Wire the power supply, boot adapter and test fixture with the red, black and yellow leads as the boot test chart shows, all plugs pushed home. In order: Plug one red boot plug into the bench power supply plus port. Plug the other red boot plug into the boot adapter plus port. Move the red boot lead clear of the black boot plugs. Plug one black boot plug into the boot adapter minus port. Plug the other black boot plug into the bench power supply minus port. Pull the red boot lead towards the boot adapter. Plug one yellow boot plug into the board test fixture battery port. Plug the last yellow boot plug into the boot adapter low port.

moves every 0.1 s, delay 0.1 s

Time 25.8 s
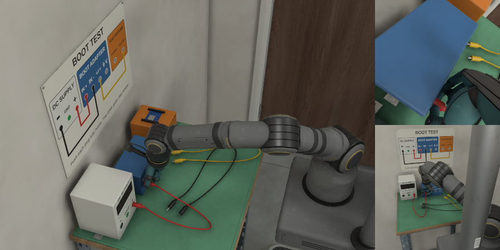C542 R468756467465585461533550580005t513527589i515551591m505538552e552682443

hold
R501498501t500497501i499503501m500499502
R508492502t501498501i500503501m500499505
R515486504500499500500
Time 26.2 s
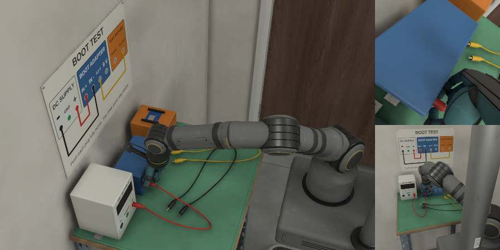C542 R469755467465585461533550580010t513523589i515555591m505537553e552681443

R519484503502494500500m500500505e517484494
R518486500505487500500m500500505
R515491496510477500500m500500505
R513494494513469500500
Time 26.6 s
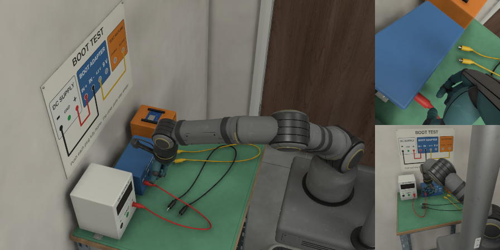C542 R474751467467586461527549583012t514522590i515556591m505537559e557676441

R512497492515464501500
R512500490515462501500
R513503490515462503500
R513506490514462505500
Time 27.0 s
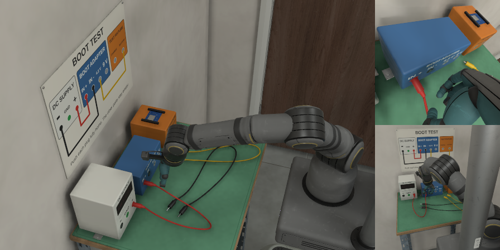C542 R480750464484593467484531594012t514522590i515556591m505537562e567670439

R512507491512462508500
R511508491511462509500
R511509492510464509500
R511509493510467509500
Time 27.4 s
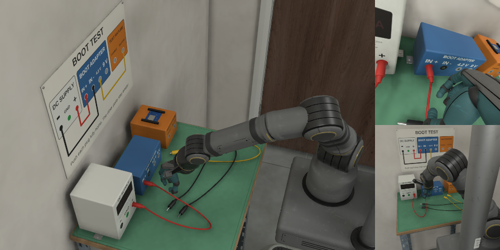C542 R484753461489596475440513579012t514522590i515556591m505537562e574664442

R509507494507474507500
R506505496505481506500
R503503498503489503500
hold
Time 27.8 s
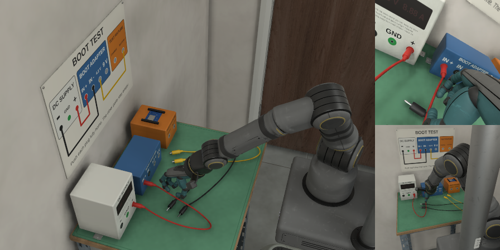C542 R487755459488597481419502559012t514522590i515556591m505537562e576661445

hold
hold
R498506498
R497512495
